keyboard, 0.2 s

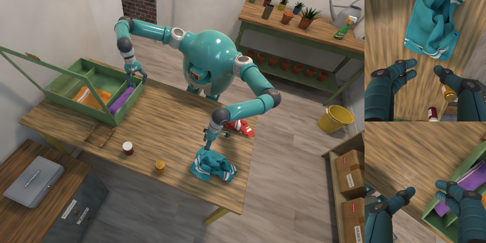R -182 789 814, 22 97 -11, -94 18 -29, 36, tips 0 -27 146, 12 26 147, -12 26 147. L 206 842 465, -4 100 -2, -23 -2 -97, 30, tips 0 24 145, 12 -23 147, -12 -23 147. Base. Camera 1021, 8 81 58, 100 -9 0

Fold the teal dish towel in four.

R> d20 f1 s8 k3 q6 l4 x1 L> d6 f5 s14 i1 q3 l2 x1
